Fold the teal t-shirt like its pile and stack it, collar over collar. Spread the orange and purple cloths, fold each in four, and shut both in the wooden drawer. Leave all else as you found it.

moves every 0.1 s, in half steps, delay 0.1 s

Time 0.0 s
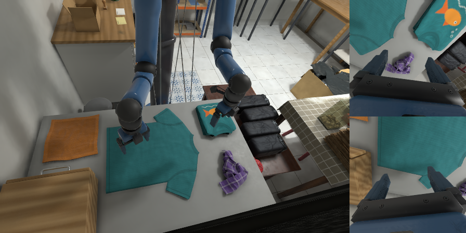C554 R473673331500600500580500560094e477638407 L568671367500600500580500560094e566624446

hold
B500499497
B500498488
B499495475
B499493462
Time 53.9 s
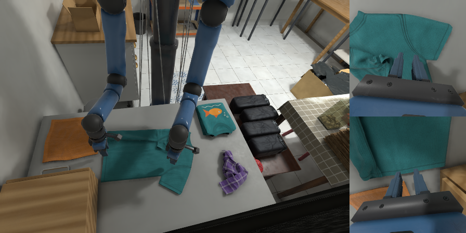C554 R432717340502600493515493401030e437673422 L518715333502600494460495409024e537670412

R500518500e500522500 L500518500e500522500
hold
hold
hold
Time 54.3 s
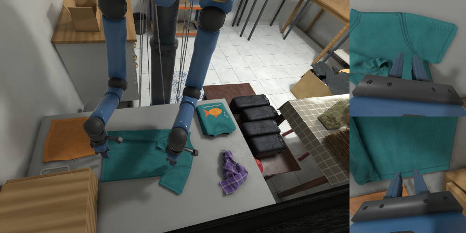C554 R432721340502600494515493401030e437678422 L518720332502600494459495409024e537675412

hold
R511502466502500504500 L497504466
R521504435501500506497 L494508435503502501500
R520506424502502508500 L493510424504504500500
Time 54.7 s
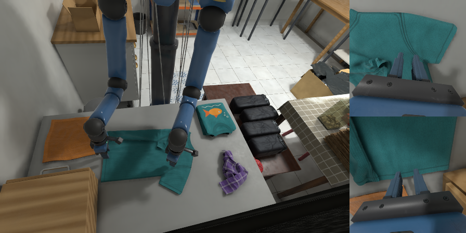C554 R433721337501600494515494401030e437677419 L517720330502600494459495409024e537674409

R519510432502502508500 L492512431503504501497
R517506441501500506500 L493510442503502501500
R514506454499500507497 L496510453503502501497
R510506464499502507500 L496508464501502502500
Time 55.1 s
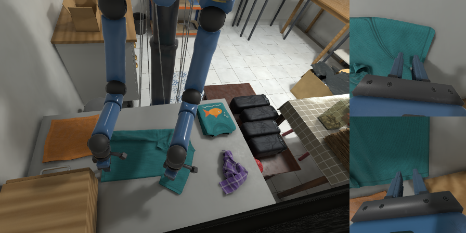C554 R437723322495600496515497401027e440670405 L516723314501600497457498410022e534664394

R509508472501502506500 L497510470501502502500
R505510478 L498514477
R503514483501500502500 L498514481502502499500
R501514488503500501500 L497514488
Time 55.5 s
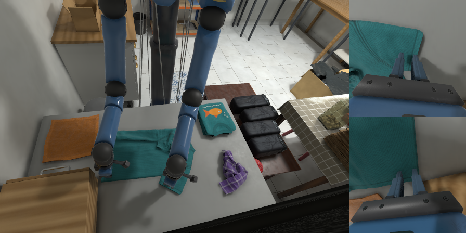C554 R439725315490599496514498401024e442664398 L515726307500600499456499410021e533656386

R501512493 L497514493501500502500
R499512498 L499514498
R500512500 L502512499
R500510500 L501512502
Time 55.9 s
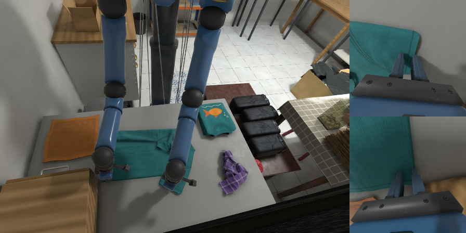C554 R439729314490599498514499401024e442662395 L515729305500600500456500410021e532652382

R500510500 L500510500
R500506500
hold
hold
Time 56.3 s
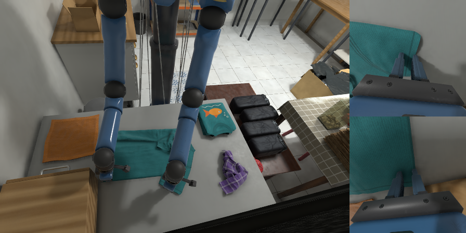C554 R439730314490599497514499401024e442661394 L515731306500600500456499410021e532651381

R500504500500500500495 L500504500502500499497
hold
hold
hold
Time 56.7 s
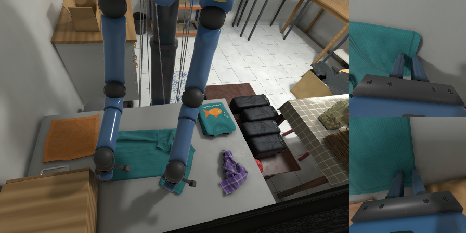C554 R439730314490599497514499401023e442661394 L515731305500600500456500410021e532650380

L500504500500500500497
L501504502500500500491
hold
L500504500500500500509
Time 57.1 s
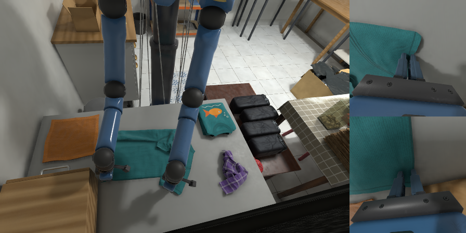C554 R439730314490599497514499401019e442661394 L515731305500600500456500410009e532651380

hold
hold
hold
hold
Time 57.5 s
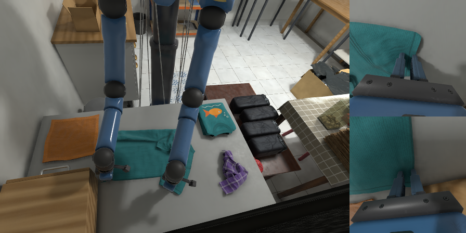C554 R439730314490599497514499401019e442661394 L515731305500600500456500410018e532651381

R501504502500500500495 L501504502500500500496
R500504504 L502504504
R498504505501500502491 L503504505502500499491
R499504507501500502491 L503504505502500499493
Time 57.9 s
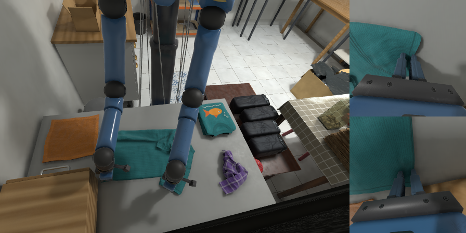C554 R439730314490599497514499401016e442662395 L515731306500600500456500410009e532651381

R500504509500500500495 L503504507
R499504512500500500495 L505504511
R498504510 L505504511
hold
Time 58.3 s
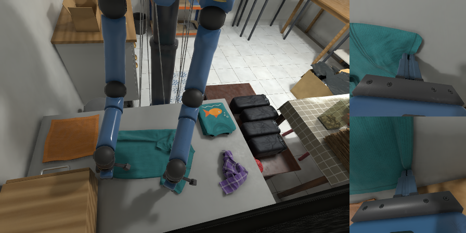C554 R439730316490599497514498401002e442663396 L516731307500600500456500410005e533653383

hold
hold
R500498504499500498500 L498490510496494500500
R499494507497500499500 L498474519490488498500
R498490510496500500500 L498464525488486499500
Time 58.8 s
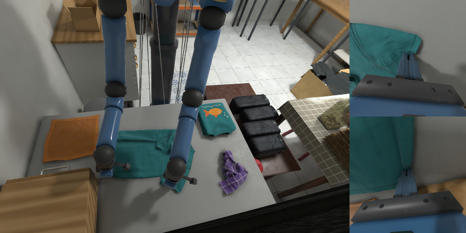C554 R439730316490599497514498401002e442664398 L516730308500600499457499410005e533656386

R499486512493498499500 L497462528488486499500
R499486512493498499500 L495464531488484499495
R499486512495500498500 L496464533488484499500
R497486512494500496500 L495462537487480500500
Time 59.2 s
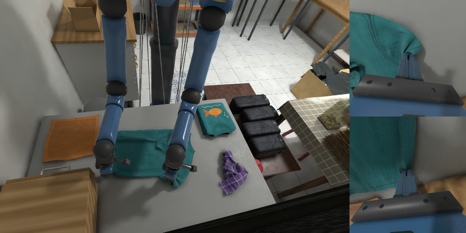C554 R439728318491599492515494401002e441668403 L515722314502599489468490406005e534666397

R498484514492500497500 L494458540487476501500
R496482520492500497500 L495456546486474502500
R497480521491500495500 L493454552486474504500
R498480523491500495500 L493458556486474504500
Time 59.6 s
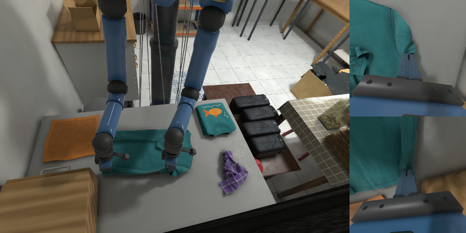C554 R438724321493599487514488402002e440672409 L514713323504598479484480403003e535674409

R498482525491498495500 L495462555486474504500
R496488524492498497500 L494472554486472504500
R496492524494500496500 L491482553486472504500
R498496523494500496500 L493498552491474504500
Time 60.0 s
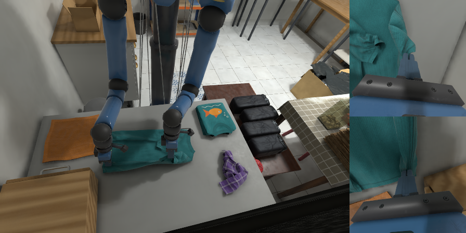C554 R437720327497598480515481403002e439676417 L512704335506595469505469405003e536679421

R498500523494500496500 L493510552494474507500
R498506523496500495500 L493518552495474509500
R498506523496500495500 L494526549495476509500
R497506521494498496500 L493530547495476509500
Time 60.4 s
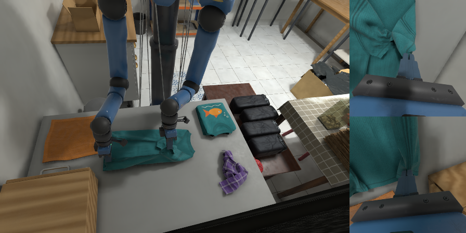C554 R437720332500597476514476404002e439679424 L511706346508593465525464410003e539682432

R497508521494498496500 L493530547495476509500
R497510521496500495500 L494530545497476508500
R498512519 L494530540497478508500
R499512516498500496500 L493532536498480510500
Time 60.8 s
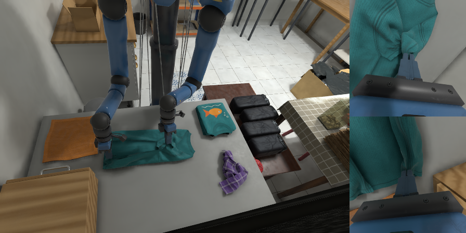C554 R436722337503596472514472405002e438681431 L509712357509593464543464418003e543683443

R499514516497500495500 L495534536500482509500
R497516517 L496536535499482507500
R498514514496500497500 L496534530499482507500
R500510509 L498520519500488504500
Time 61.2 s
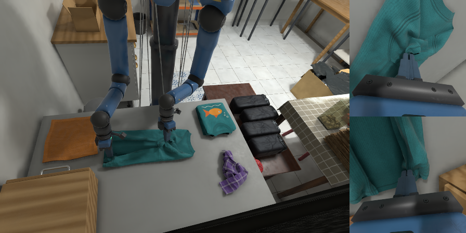C554 R435725340506595471513470405002e438682436 L508720365509593464557465426003e548684450

hold
L500500500
hold
hold
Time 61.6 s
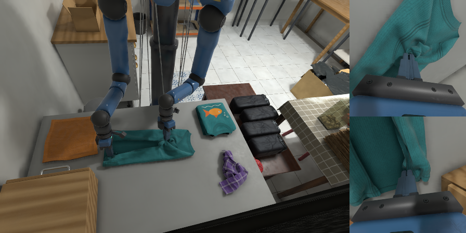C554 R435727341507595469513469406002e438682438 L508723367509593464562467429003e549684451

hold
R497502508503498501500 L503502505
R496506515 L504506509501500502500
R494506516503500501500 L505506511503500501500
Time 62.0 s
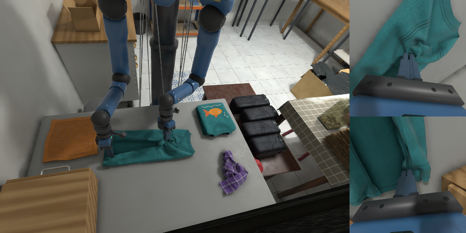C554 R435727342507595470513470406002e438682438 L508723367509593464562467429003e549684452

R496504515 L505506511504500500500
R497504512503500501500 L504504509
R497504508504500500510 L503504505503500501510
R498502505512500501500 L500502504508500503500
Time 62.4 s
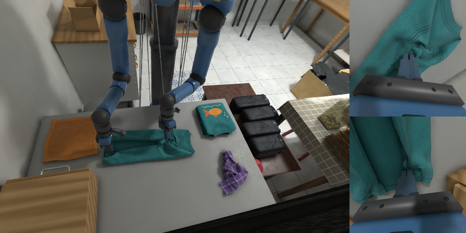C554 R434728345506596472514472405002e438683440 L509724369508594466562468428003e550684453

R499500503520500504522 L500500504512500503521
R500498500522500505500 L500498504512500503500
R499500503522500505525 L498500505512500503504
R499500507518500505500 L497498508510500502500
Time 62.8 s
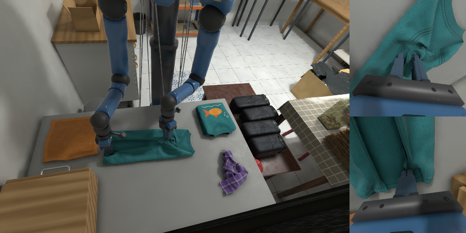C554 R434728346504599484514484402002e438682434 L509724370506596473562475426024e549684452

R499498512511500504528 L496496511507500501500
R499498516508500503500 L495496513504500500500
R498496519507500501500 L495492513503500501500
R498488519497500499500 L496486515
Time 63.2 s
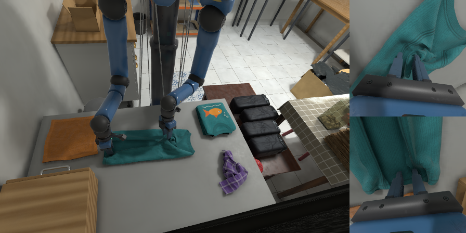C554 R434728348501600494514494401030e438681431 L508724372505598479562480424027e548684450

R498480519488500497500 L499480516500498500503
R498464519482500495500 L502470519497500499500
R498450519482500495500 L505462520497500499500
R498438519483500497500 L507452521497500499500
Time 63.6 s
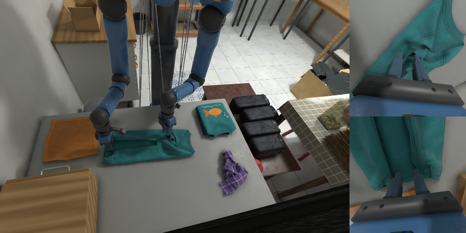C554 R433723352503599487514487402030e438682437 L508719376505597478563480425031e549684452

R499436516485500496500 L509450520497500499500
R500458509490500498500 L506468513
R500486504
hold
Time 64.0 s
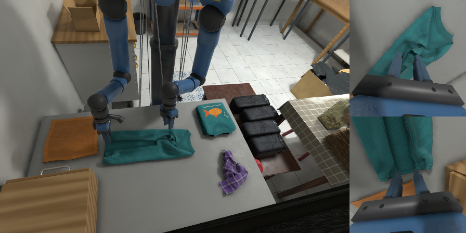C554 R433711356505597476514476404030e438683443 L509710380505597476563478425030e550684453

hold
hold
hold
R500500500
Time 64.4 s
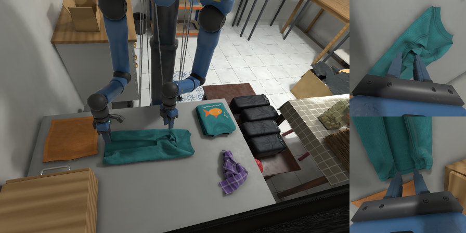C554 R433711356505597477514476404030e438683443 L509710380505597477563479425030e550684453

R499500498
hold
hold
hold
L505508491504514498500
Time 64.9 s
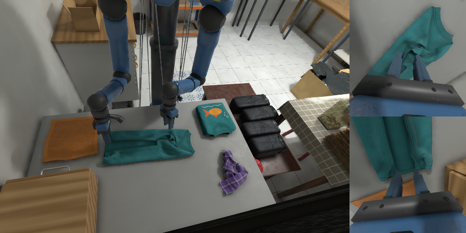C554 R433711355505597477514476404030e438683443 L509710380505597477563479425030e550684453

L511516482506530495497
L513520481506534495500
L511520482506534495500
L510518484509534496500
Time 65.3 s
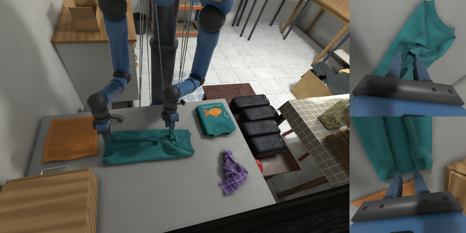C554 R433711355505597477514476404030e438683443 L511713377504598480548480414030e549684452

L508518485509534496500
L506520489506534495500
L505518491506534495500
L504518494507534497500
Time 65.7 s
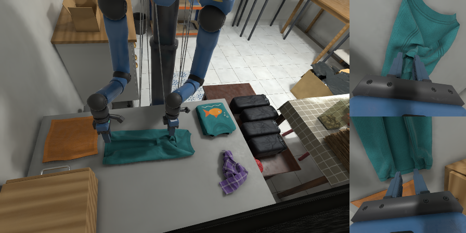C554 R433711355505597477514476404030e438683443 L513718374503599485523485404027e547684450

L505518496508532498500
L503520496509530500500
L503520496509530500500
L501518497509530500500
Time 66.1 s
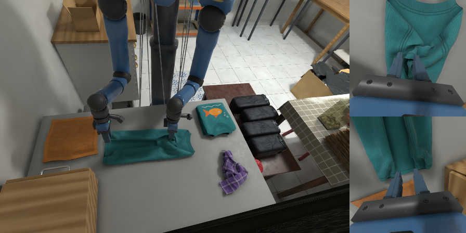C554 R433711355505597477514476404030e438683443 L514722372501600491498491400027e547684448

L501518497509530500500
L502518499508530498500
L502518499508528498500
L500510500506516499497
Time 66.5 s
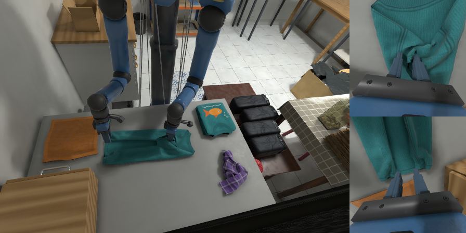C554 R433711355505597477514476404030e438683443 L514726372500600498475498403027e545684445

L500502500503506501496
L500500500500500500509
L500500500500500500490
L500500500500500500500
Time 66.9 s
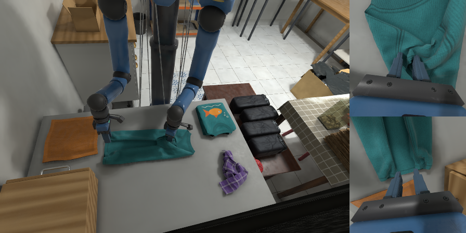C554 R433711355505597477514476404030e438683443 L514728372500600500468500405027e545684444

hold
hold
L500500500500500500490
L501500502500500500491
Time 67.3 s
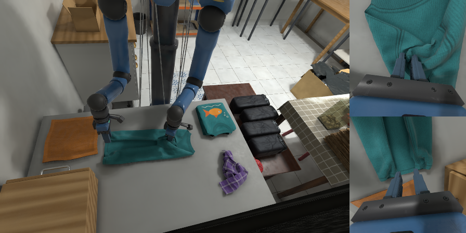C554 R433711355505597477514476404030e438683443 L514728372500600500468500405017e545684444

L501498502500500500493
L500498500
L500500500500500500495
hold
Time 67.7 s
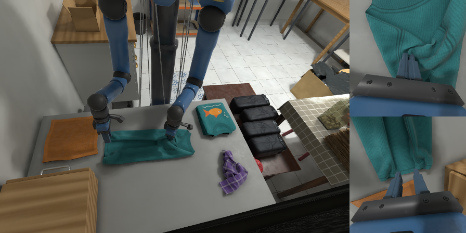C554 R433711355505597477514476404030e438683443 L514727372500600500468500405004e545684444

L500500500
hold
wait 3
L505488506496484500500
L510478513491468500500
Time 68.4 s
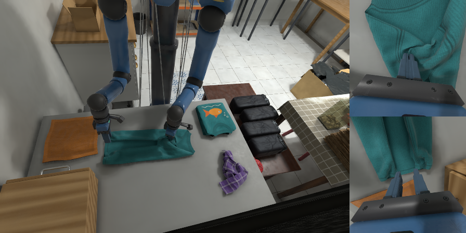C554 R433711355505597477514476404030e438683443 L514728372500600500468500405002e545684444

L511480515491464500500
L509486515491464500500
L509492514492466502500
L510500513494466505500
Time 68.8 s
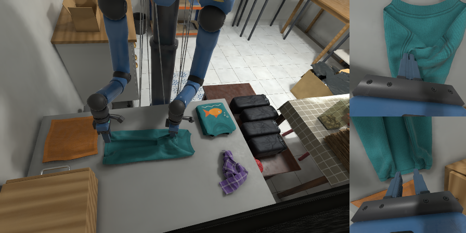C554 R433711355505597477514476404030e438683443 L516724375501600494493494400002e547684449

L510504513493466508500
L509506515493468510500
L509512515493468510500
L509516514494470507500
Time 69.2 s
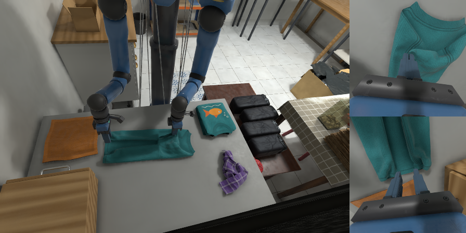C554 R433711355505597477514476404030e438683443 L518724378498599488518489402002e550683456

L505510506495480504500
hold
hold
hold
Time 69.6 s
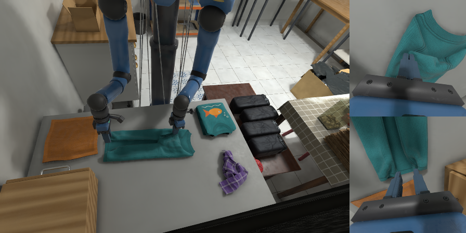C554 R433711355505597477514476404030e438683443 L520726379496599485534487407002e552683461

hold
hold
L501500502500500500522
hold
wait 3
